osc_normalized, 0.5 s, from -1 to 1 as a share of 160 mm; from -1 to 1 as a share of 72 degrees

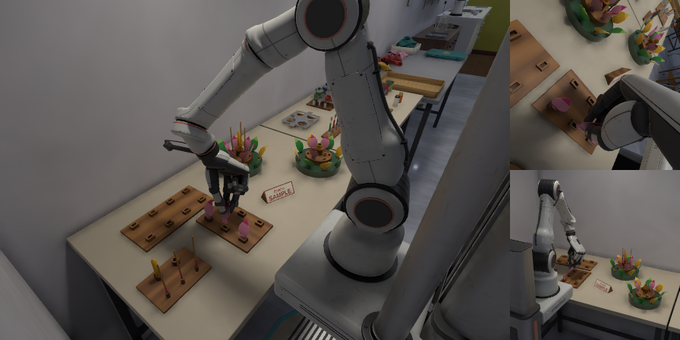R 458 66 99, -30 28 -91, 8 -94 -32, 0, tips 22 55 176, 34 75 178, 8 74 177, -14 58 84, -30 58 76. Base. Camera -41 508 698, 53 -62 -57, -76 -65 -1

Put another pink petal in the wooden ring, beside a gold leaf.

[-0.213, -0.448, 0.393, -0.005, -0.001, -0.128, 1.00, 0.000, 0.000, 0.000, 0.000, 0.000, 0.000, 0.000, 0.000, 0.000, -0.003, 0.014, -0.020, -0.004, 0.008, -0.020, 0.000, 0.000, 0.000]
